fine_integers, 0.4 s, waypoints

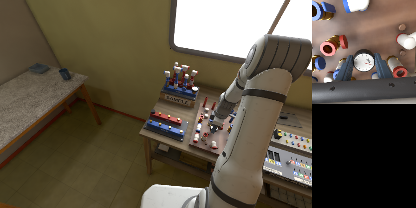R 506 -144 49, 0 0 -100, -91 42 0, 41. Base. Camera 4 156 743, 69 5 -72, 8 -100 0
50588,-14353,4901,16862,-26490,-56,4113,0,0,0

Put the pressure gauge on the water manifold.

50376,-12342,7652,25662,-18131,-170,3117,0,0,-4
